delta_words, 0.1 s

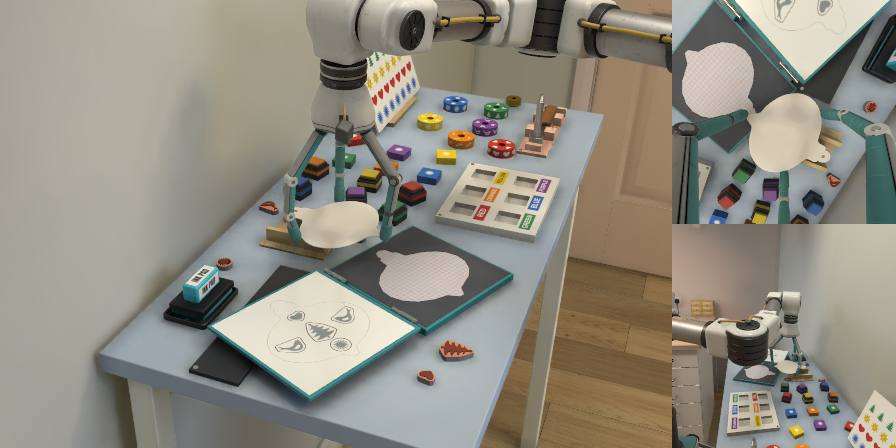R 9 598 1043, -1 100 0, -87 -1 49, 122, tips 0 -67 199, 59 34 200, -58 34 199. Base. Camera 648, 0 50 87, 100 0 0

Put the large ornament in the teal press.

R right 51 up 1 near 35 cw 7 close 15t500502500i498499500m502498500 B500500500
